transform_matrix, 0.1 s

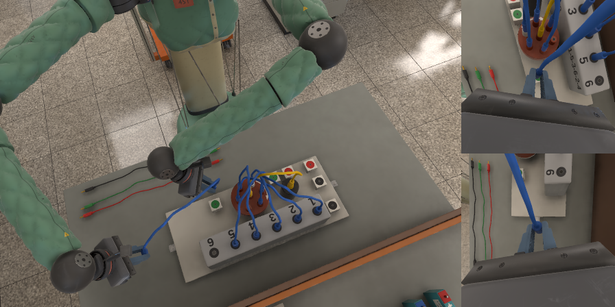R 873 -419 1080, -12 49 -86, 97 23 0, 16. L 746 -177 1036, 21 46 -86, 90 -44 -1, 11. Base. Camera 1082 -183 1952, -42 10 -90, 35 93 -6
right matrix: -0.195 0.973 -0.120 0.873 0.840 0.229 0.491 -0.419 0.506 -0.005 -0.863 1.080; gripper: 0.016
left matrix: 0.383 0.898 0.215 0.746 0.770 -0.439 0.463 -0.177 0.510 -0.012 -0.860 1.036; gripper: 0.011
base: 0.000 0.000 0.000

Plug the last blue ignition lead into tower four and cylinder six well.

right matrix: -0.202 0.969 -0.142 0.889 0.796 0.247 0.553 -0.400 0.571 -0.002 -0.821 1.070; gripper: 0.000
left matrix: 0.258 0.943 0.211 0.775 0.730 -0.334 0.596 -0.194 0.633 0.001 -0.775 1.028; gripper: 0.000
